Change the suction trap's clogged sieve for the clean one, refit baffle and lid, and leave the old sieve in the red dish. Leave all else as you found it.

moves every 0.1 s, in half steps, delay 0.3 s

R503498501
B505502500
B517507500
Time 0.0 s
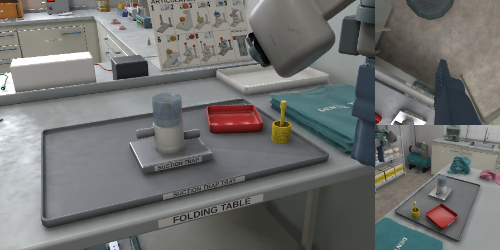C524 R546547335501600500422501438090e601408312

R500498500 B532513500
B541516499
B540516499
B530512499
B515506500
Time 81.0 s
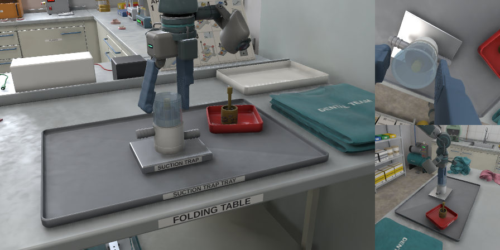C524 R493566426500600500584500554070e553452369

R503498498
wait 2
R501498497
R500498496500500500460
R501498497500500500460
R502498499501500502460
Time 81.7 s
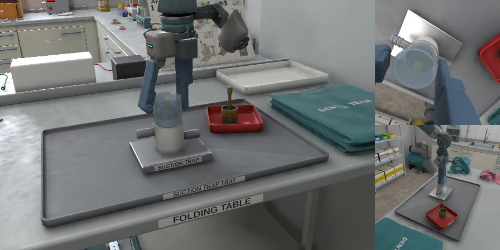C524 R493565426500600500583500556070e553453369

R502498499501500502490
R504498500500500500490
R504498500500500500490
R505498497500512500500
R508498490500536500500
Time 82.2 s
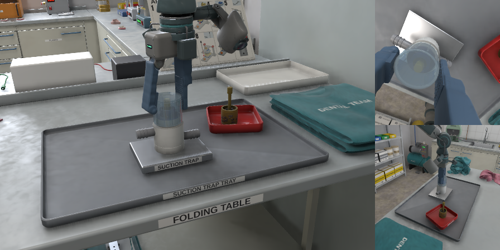C524 R492566426500600500583500556059e553453369

R508498483500568500500
R508500476498598501500
R505500471498616501500
R499500469498622501500
R493500471499622503500
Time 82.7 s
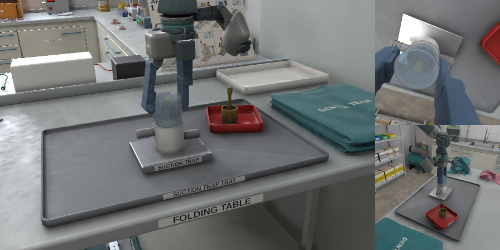C524 R493566424500600500594500533059e553451368

R487502473499622503500
R483502478498624504500
R476502482498624504500
R475502487499624506500
R473502496500624504500
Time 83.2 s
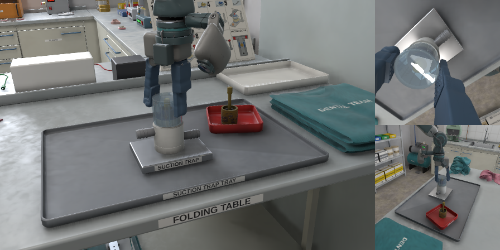C524 R492566417502600501574499433059e552449365

R474504500500624504500
R476504506500622504500
R480504510502610503500
R488504510502588503500
R494504509502564503500
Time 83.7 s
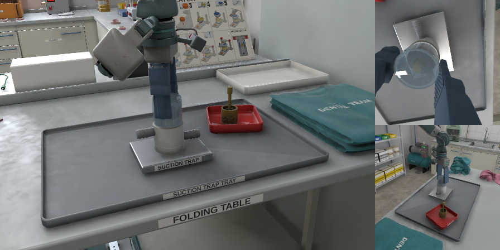C524 R484566415502600499473500404059e548453364

R496504505502544503500
R499504503501530502500
R501504502501522502500
R502504499501516502500
R502504499501512502500
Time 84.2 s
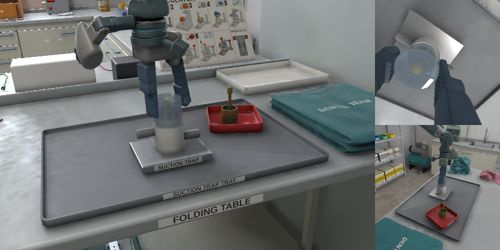C524 R480566418501600499417500444059e546457365

R503504498501510502500
R502498499500500500500
hold
hold
hold
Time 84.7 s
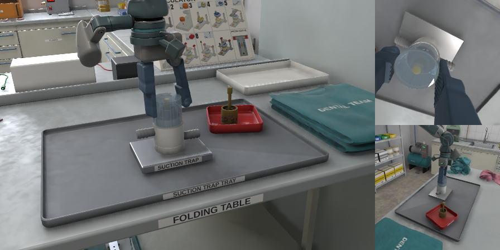C524 R480566419501600500412500452059e546458366

hold
R502498499500498500511
hold
hold
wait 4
R501480497
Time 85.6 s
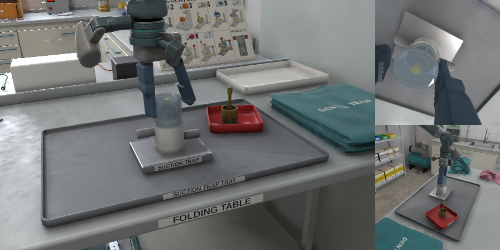C524 R480566419501600500413500451070e546458366

R498462497
R498438497502498503500
R501426497505496504500
R507426496511490510500
R510438493517482515500
R517446489521478517500
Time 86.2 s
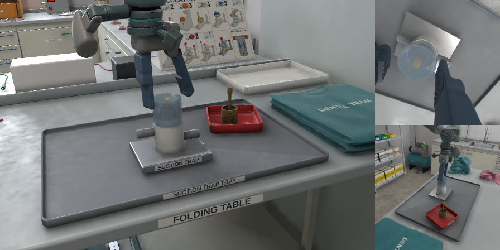C524 R479560418500600500413500451070e547455364

R522450483524478518500
R528458477524480518500
R532464472521480517500
R535472470521478517500
R535476470521480517500
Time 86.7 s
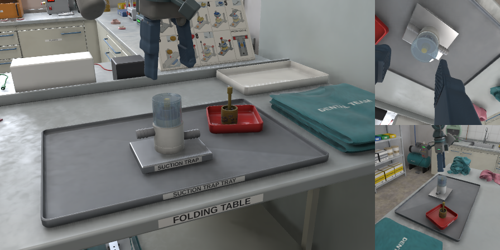C524 R481546417488599512420498440070e557436355

R534482471516486514500
R528486477509492506500
R516492487504496502500
hold
R502498499
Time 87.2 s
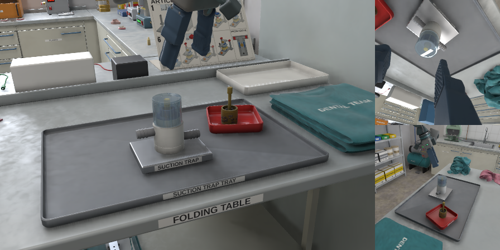C524 R490538409468591528434499425070e570421345

hold
hold
hold
hold
hold
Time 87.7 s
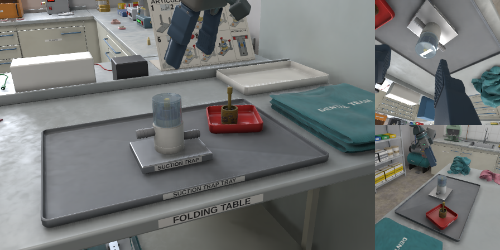C524 R491537408467590529435500424070e572419343

hold
hold
hold
hold
hold
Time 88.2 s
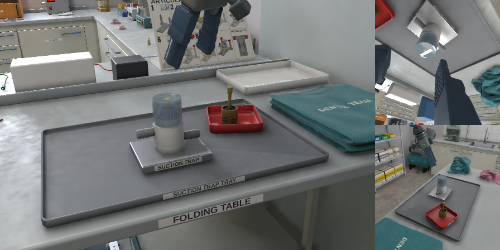C524 R491537407467590529435500424070e572419343

done
